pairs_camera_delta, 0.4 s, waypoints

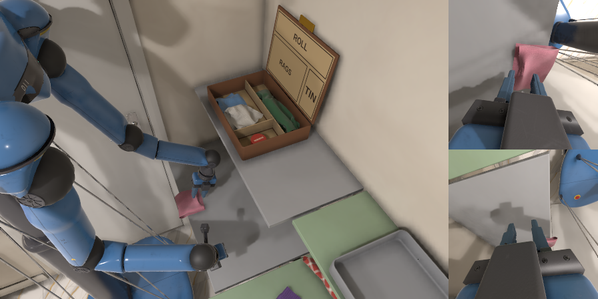R -23 374 1101, 19 28 94, -92 40 7, 35. L -113 197 1362, -28 72 64, -92 0 -40, 36. Base. Camera 1196, -5 -65 -75

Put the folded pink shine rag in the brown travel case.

R: position x=+0 y=+0 z=+0 | L: position x=-5 y=-23 z=-28 rotation rx=+4.5 ry=+7.8 rz=-9.4 grip=+21 | base forward=+0 left=+0 turn_left=+0.0
